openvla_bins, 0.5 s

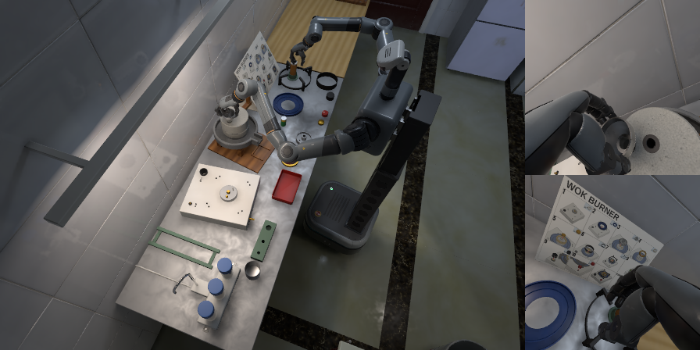R 210 -664 1855, 13 60 79, -80 -41 44, 35, tips 17 21 123, 26 73 125, 6 73 125, -13 40 67. L -170 -313 1590, 1 52 85, 100 8 -5, 61, tips 17 -7 124, 27 -85 125, 6 -85 125, -13 -42 57. Base. Camera 2293, 0 -53 -85

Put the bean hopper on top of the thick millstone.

128 128 128 128 128 128 95 128 128 128 128 128 128 128 128 128 128 128 128 128 133 136 130 128 128 123 128 128 128 128 128 128 128 128 128 128 128 128 128 128 128
